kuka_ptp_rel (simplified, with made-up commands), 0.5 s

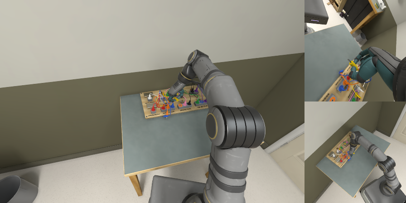R joints -11 24 -5 74 27 87 -114, 478 119 212, 16 -15 -98, -42 88 -21, 2, tips 13 27 90, 17 45 92, 5 37 52. Torso joints 540. Base. Camera 20 171 654, 69 10 -71, 15 -99 0

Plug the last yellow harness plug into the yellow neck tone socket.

PTP_REL {A1 6.30, A2 19.11, A3 4.40, A4 -13.40, A5 -7.11, A6 14.19, A7 -32.36}
GRIP(0.0)
SET_thumb({thumb_x 2.0, thumb_y 0.3, thumb_z -0.1})
